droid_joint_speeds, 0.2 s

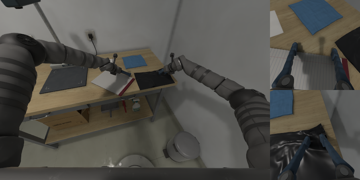R joints 68 40 -71 80 -144 64 14, 763 -243 21, 64 14 -76, 21 -98 0, 36. L joints 106 20 -140 79 -111 14 52, 760 109 20, 62 -34 -71, -48 -88 0, 124. Camera 98 1 525, 67 0 -74, 0 -100 0

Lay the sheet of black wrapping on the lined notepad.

[0.00, 0.01, 0.00, 0.01, 0.00, 0.00, 0.00, 0.71, -0.02, 0.02, 0.04, 0.00, 0.00, 0.03, -0.05, 0.00]
